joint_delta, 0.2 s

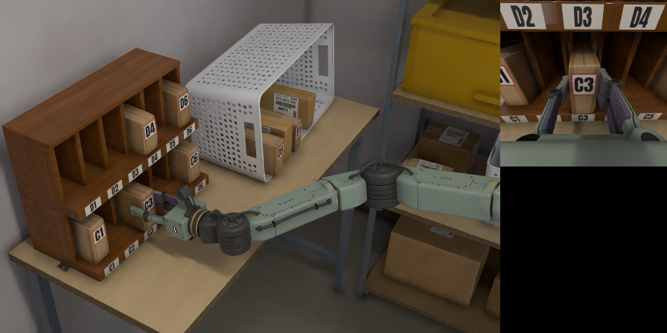R joints 8 77 -88 69 -6 -62 -91, 1028 274 92, 99 -2 -13, -2 -100 0, 42. Torso joints 610. Base. Camera 229 1133 1037, 42 -69 -59, -85 -52 1

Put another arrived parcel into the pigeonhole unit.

R481503504446496536506490
